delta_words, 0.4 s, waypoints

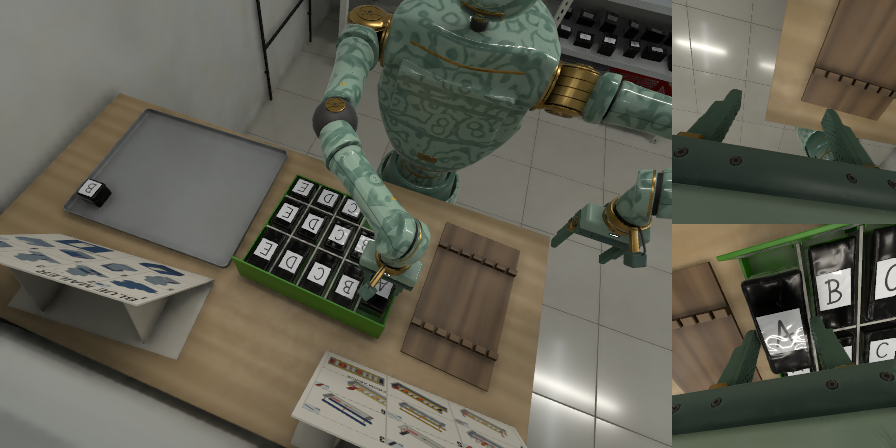R 132 761 286, 0 100 -1, -91 0 42, 56. L 545 700 345, 1 100 0, -93 1 37, 89. Base. Camera 880, 4 87 49, 100 -4 0

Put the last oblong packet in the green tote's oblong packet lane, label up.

R left 3 down 45 near 10 close 3 L left 1 cw 1 B500501500
